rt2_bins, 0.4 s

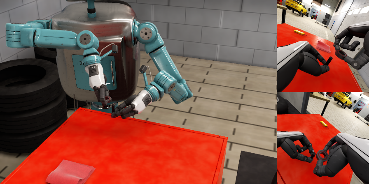R 552 136 960, -3 26 -97, 99 10 0, 18, tips 17 24 107, 17 68 108, 6 45 63. L 554 165 918, 10 -90 -42, -99 -10 -1, 0, tips 15 -37 124, 16 -55 125, 7 -45 63. Camera 1544 358 1544, -87 -10 -48, -11 99 -1

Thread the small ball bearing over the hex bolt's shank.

0 129 135 127 128 128 128 249 128 128 128 128 128 128 128 128 128 127 128 128 128 131 128 255 128 127 127 128 128 128 128 128 128
